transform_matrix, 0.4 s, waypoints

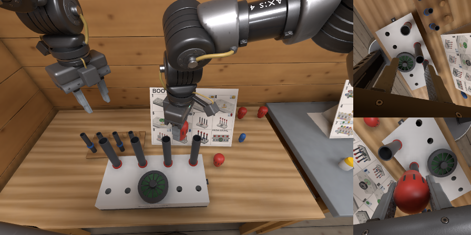R 426 43 326, -1 1 -100, -97 24 1, 46. L 410 268 424, 0 1 -100, 87 -49 0, 44. Base. Camera 130 11 696, 68 10 -73, 14 -99 0
right matrix: -0.240 -0.971 -0.011 0.426 -0.971 0.240 0.005 0.043 -0.002 0.012 -1.000 0.326; gripper: 0.046
left matrix: 0.489 0.872 0.005 0.410 0.872 -0.489 0.009 0.268 0.010 0.000 -1.000 0.424; gripper: 0.044
base: 0.000 0.000 0.000

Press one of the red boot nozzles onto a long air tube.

right matrix: -0.240 -0.971 -0.006 0.438 -0.971 0.240 0.009 0.094 -0.007 0.008 -1.000 0.319; gripper: 0.037
left matrix: 0.489 0.872 0.005 0.409 0.872 -0.489 0.008 0.268 0.009 0.000 -1.000 0.424
